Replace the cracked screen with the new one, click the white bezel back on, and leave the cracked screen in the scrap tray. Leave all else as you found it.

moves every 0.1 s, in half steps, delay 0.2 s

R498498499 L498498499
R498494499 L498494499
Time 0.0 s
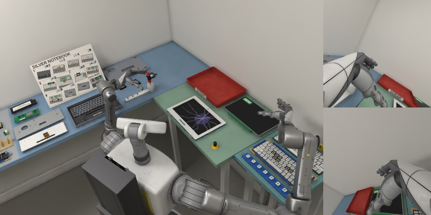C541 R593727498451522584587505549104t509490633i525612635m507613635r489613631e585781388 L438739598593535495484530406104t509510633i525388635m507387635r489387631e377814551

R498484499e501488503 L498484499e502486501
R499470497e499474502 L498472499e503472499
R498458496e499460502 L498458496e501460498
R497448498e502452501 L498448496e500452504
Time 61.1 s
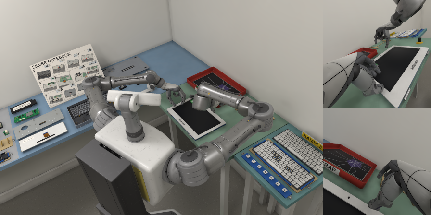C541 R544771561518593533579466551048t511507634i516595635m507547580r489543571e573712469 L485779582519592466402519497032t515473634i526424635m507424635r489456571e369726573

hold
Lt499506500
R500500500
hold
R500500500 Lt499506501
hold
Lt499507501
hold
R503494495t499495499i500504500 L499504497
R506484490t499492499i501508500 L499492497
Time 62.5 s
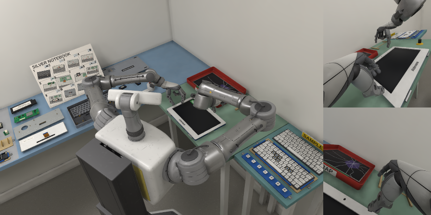C541 R547766557519593533579466551065t510496634i516607635m507547580r489543571e576708465 L485774583519592466402520498047t513484635i526421635m507421635r489456571e368723573

R525434450 L491420543t499505500i500489500m500489500
R525434454t500499500 L490424548t499508500i500489500m500489500
R521446461 L490438541t498510500i500489500m500489500
R517460471 L493454528t498510500i500489500m500489500
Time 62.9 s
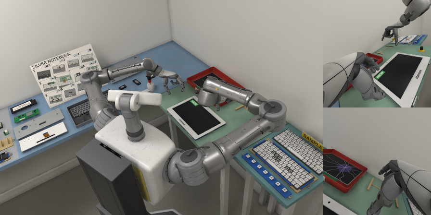C541 R552752548518592533579466551074t509490633i516612634m507547580r489543571e581698455 L483757592520592466402520498068t512492634i526407636m507407636r489456571e369716574

R509476482 L495474516t498511500i500489500m500489500
R503488490 L499488506t498511499i500491500m500489500
Lt499508499i500492500m500491500
hold
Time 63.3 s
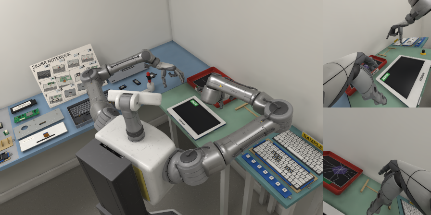C541 R554747544518592533579466551073t509490633i516612634m507547580r489543571e583695450 L482751596520592466402520498093t510504634i526394636m507394636r489456571e370715574

hold
hold
hold
hold
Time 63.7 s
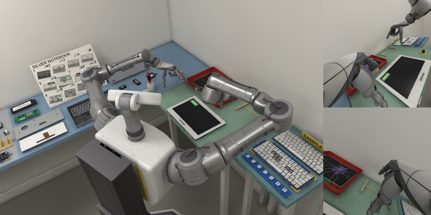C541 R554746544519593533579466551073t509490633i516612634m507547580r489543571e583695450 L482751596520592466402520498104t509510633i526389635m507387636r489456571e370715574

R500500496
hold
hold
R499498497
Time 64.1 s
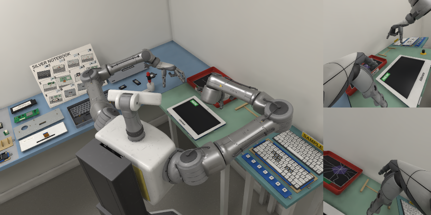C541 R554747544519593533579466551073t509490633i516612634m507547580r489543571e583695450 L482751596520592466402520498104t509510633i526389635m507387636r489456571e370715574

hold
hold
hold
hold
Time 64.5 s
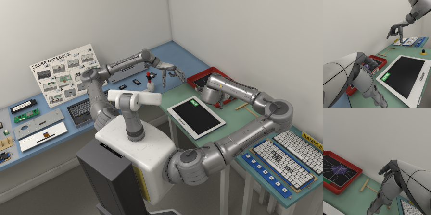C541 R554747543519593533579466551073t509490633i516612634m507547580r489543571e583695450 L482751596520592466402520498104t509510633i526389635m507387636r489456571e370715574

done
